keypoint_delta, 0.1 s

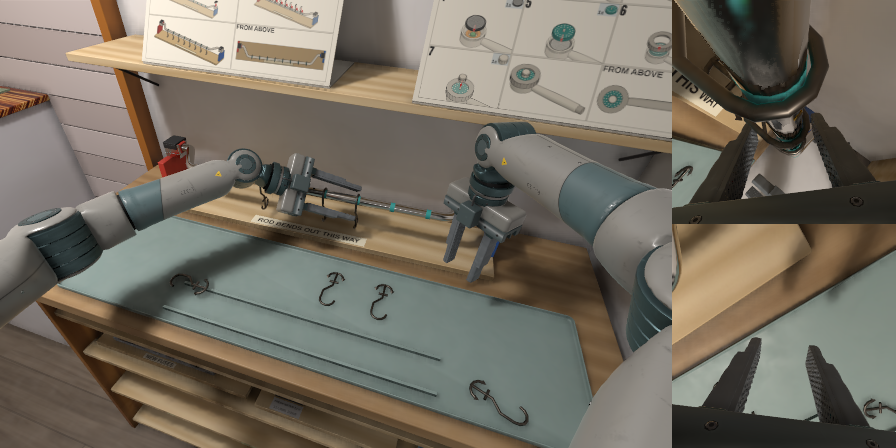R 267 501 502, 0 100 0, 54 0 -84, 50. L 54 487 686, 91 39 13, 20 -69 69, 60. Base. Camera 599, 2 63 78, 100 -3 0

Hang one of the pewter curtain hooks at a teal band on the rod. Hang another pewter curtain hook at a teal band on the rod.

R500500500 L500500500500501500500501500 B500500500
